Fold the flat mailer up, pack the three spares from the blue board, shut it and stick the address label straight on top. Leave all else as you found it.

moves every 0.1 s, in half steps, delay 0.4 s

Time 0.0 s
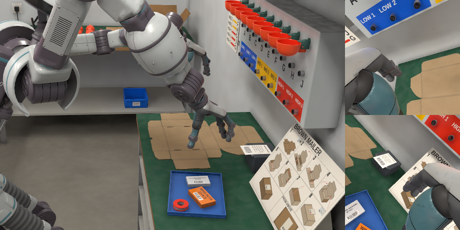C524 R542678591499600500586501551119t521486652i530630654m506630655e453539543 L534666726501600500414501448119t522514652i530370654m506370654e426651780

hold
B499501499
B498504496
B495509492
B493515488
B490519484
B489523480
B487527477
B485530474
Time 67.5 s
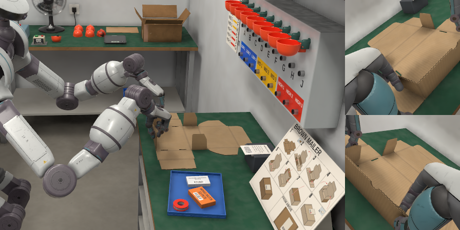C524 R496725690493599512587500549000t522543652i525569653m509556579e413728595 L491724748496599486403500525029t521476653i522408654m509446593e379730798

hold
L501500502
L501500502i500501500
hold
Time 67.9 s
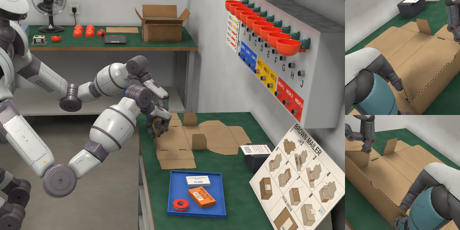C524 R496725690493599512587500549000t522543652i525569653m509556579e413728595 L494724739496599486403500525029t521476653i521406655m509446593e383731793

L501500497t500497500i501505499
L503500493t500495500i501507500
L503500486t500500501
L502500477t501500500i501505500
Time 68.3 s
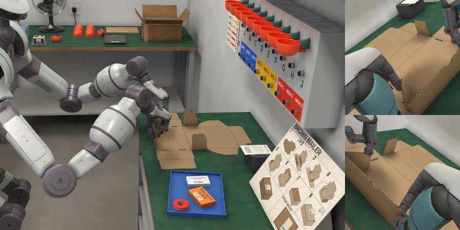C524 R496725690493599512587500549000t522543652i525569653m509556579e412728595 L494724739497599486403500524030t521476653i521406655m509446593e383731793

L501500473i501507500
L498500472i501507500
L497500478i500506500
L497500481i500506500
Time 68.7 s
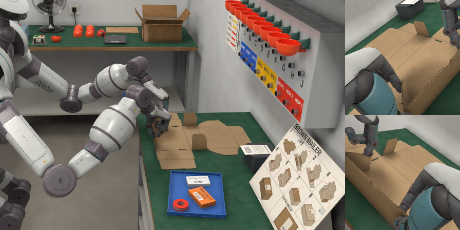C524 R496725690493599512587500549000t522543652i525569653m509556579e412728595 L494724737497599486403500524028t519478654i522412655m509446593e383731793

L497500485t500496499i500504499
L497500488t501489498i502510497m500500497
L495502489t501483497i502515495m500501496
L495502489t501489498i502509497
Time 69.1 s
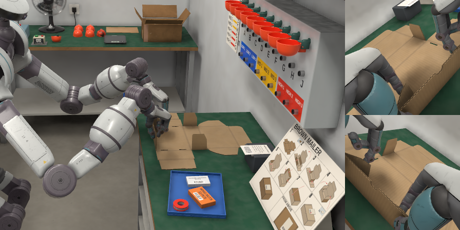C524 R496725690493599512587500549000t522543652i525569653m509556579e412728595 L494724732497599486403500524023t521476653i523420655m509446593e385731790

L498500489t501490498i501505498m500500496
L498500489t501490498i500503499m500500496
L497500492t501488497i500505498m500500496
Lt501487496i501507497m500500496
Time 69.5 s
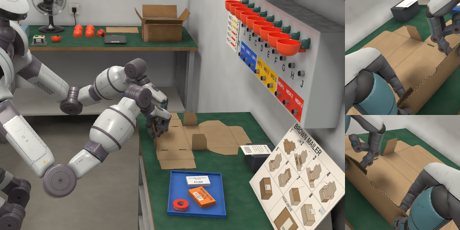C524 R496725690493599512587500549000t522543652i525569653m509556579e412728595 L493725729497599486403500524008t522468652i525432652m509446590e385732789

Lt502485496i502510496m500500496
Lt502483495i502513495m500500496
hold
R496504501 L498500497t503478494i503518494m500499498
